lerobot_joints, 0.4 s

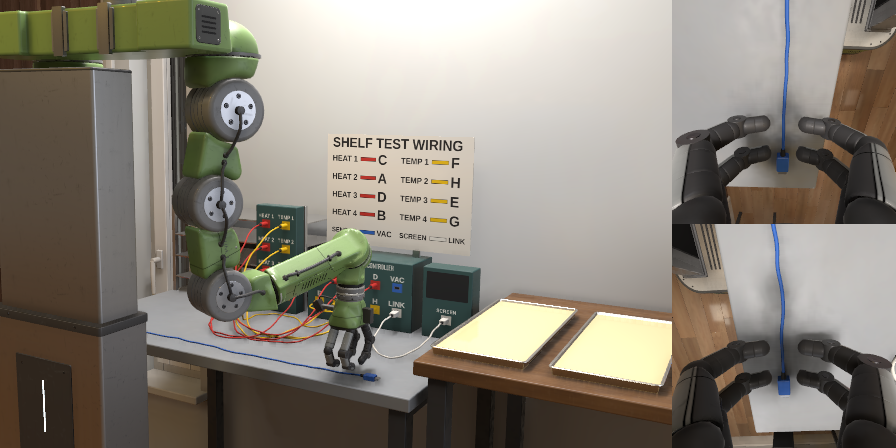R joints 26 -12 7 111 131 134 106, 344 -323 820, 1 1 -100, 100 -2 1, 27, tips 19 -21 130, 18 22 131, -18 21 130, -18 -21 131. L joints 39 -13 27 89 133 129 95, 349 412 820, 0 0 -100, -100 -1 0, 27, tips 18 21 130, 18 -22 130, -18 -21 131, -18 21 131. Torso joints 771. Base. Camera -1018 -1038 1351, 87 48 -14, 48 -87 1
{"right_j1.pos": 26.0, "right_j2.pos": -12.0, "right_j3.pos": 7.4, "right_j4.pos": 110.6, "right_j5.pos": 130.7, "right_j6.pos": 134.2, "right_j7.pos": 105.7, "right_grip.pos": 21, "right_thumb_x.pos": 18.7, "right_thumb_y.pos": -21.2, "right_thumb_z.pos": 130.2, "right_index_x.pos": 18.4, "right_index_y.pos": 21.8, "right_index_z.pos": 130.7, "right_middle_x.pos": -18.4, "right_middle_y.pos": 21.1, "right_middle_z.pos": 130.3, "right_ring_x.pos": -18.4, "right_ring_y.pos": -21.5, "right_ring_z.pos": 131.0, "left_j1.pos": 38.7, "left_j2.pos": -12.7, "left_j3.pos": 26.8, "left_j4.pos": 88.8, "left_j5.pos": 133.4, "left_j6.pos": 129.4, "left_j7.pos": 95.0, "left_grip.pos": 21, "left_thumb_x.pos": 18.1, "left_thumb_y.pos": 21.3, "left_thumb_z.pos": 130.4, "left_index_x.pos": 18.4, "left_index_y.pos": -21.7, "left_index_z.pos": 130.5, "left_middle_x.pos": -18.4, "left_middle_y.pos": -21.3, "left_middle_z.pos": 131.0, "left_ring_x.pos": -18.4, "left_ring_y.pos": 21.4, "left_ring_z.pos": 130.8, "t1.pos": 771.0, "forward.pos": 0.0, "left.pos": 0.0, "turn_left.pos": 0.0}

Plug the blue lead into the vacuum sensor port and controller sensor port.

{"right_j1.pos": 30.6, "right_j2.pos": -9.6, "right_j3.pos": 5.7, "right_j4.pos": 106.7, "right_j5.pos": 133.9, "right_j6.pos": 128.7, "right_j7.pos": 103.4, "right_grip.pos": 21, "right_thumb_x.pos": 18.7, "right_thumb_y.pos": -21.3, "right_thumb_z.pos": 130.2, "right_index_x.pos": 18.4, "right_index_y.pos": 21.4, "right_index_z.pos": 130.6, "right_middle_x.pos": -18.4, "right_middle_y.pos": 20.3, "right_middle_z.pos": 130.1, "right_ring_x.pos": -18.4, "right_ring_y.pos": -20.7, "right_ring_z.pos": 130.8, "left_j1.pos": 42.5, "left_j2.pos": -8.2, "left_j3.pos": 23.4, "left_j4.pos": 84.4, "left_j5.pos": 137.0, "left_j6.pos": 123.4, "left_j7.pos": 95.0, "left_grip.pos": 21, "left_thumb_x.pos": 18.1, "left_thumb_y.pos": 21.4, "left_thumb_z.pos": 130.4, "left_index_x.pos": 18.4, "left_index_y.pos": -21.4, "left_index_z.pos": 130.3, "left_middle_x.pos": -18.4, "left_middle_y.pos": -21.4, "left_middle_z.pos": 131.0, "left_ring_x.pos": -18.4, "left_ring_y.pos": 21.5, "left_ring_z.pos": 130.7, "t1.pos": 771.0, "forward.pos": -0.1, "left.pos": 0.2, "turn_left.pos": 0.0}
